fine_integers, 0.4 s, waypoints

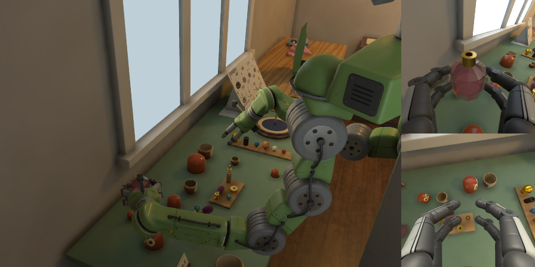R 586 1 1054, 54 21 -82, 36 -93 0, 27, tips 18 -21 147, 18 22 146, -18 21 147, -18 -21 147. L 544 416 1006, 89 -31 -34, -31 -95 4, 60, tips 19 38 146, 18 -38 146, -18 -38 146, -18 39 146. Base. Camera -319 790 1766, 70 -50 -51, -57 -82 2
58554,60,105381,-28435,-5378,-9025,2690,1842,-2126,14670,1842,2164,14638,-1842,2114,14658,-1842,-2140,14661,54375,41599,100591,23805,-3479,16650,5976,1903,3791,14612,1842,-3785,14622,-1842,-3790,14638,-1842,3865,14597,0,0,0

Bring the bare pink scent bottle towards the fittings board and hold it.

58528,33,105394,-28429,-5378,-9030,2688,1842,-2192,14686,1842,2110,14643,-1842,2146,14667,-1842,-2172,14669,51245,26603,100633,20914,-7215,14292,4518,1848,1550,14070,1842,-472,13659,-1842,-290,13638,-1842,479,13693,20,8,1
